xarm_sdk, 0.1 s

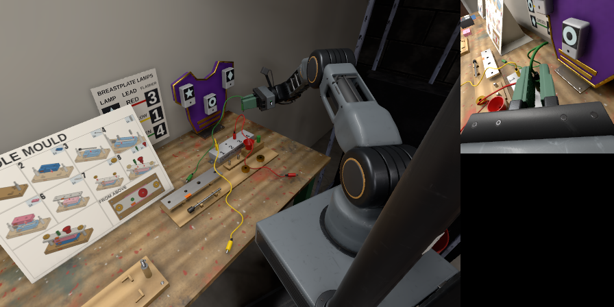R 632 -29 160, 17 98 -12, 98 -17 -1, 11. Base. Camera -120 401 618, 70 -34 -63, -45 -89 -2
arm.set_servo_cartesian([632.1, -28.7, 160.4, -175.2, -83.2, 75.3])
arm.set_gripper_position(102)
base.move(0.0, 0.0, 0.0)

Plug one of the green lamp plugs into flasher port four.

arm.set_servo_cartesian([631.2, -25.2, 114.4, -175.3, -82.9, 75.2])
arm.set_gripper_position(0)
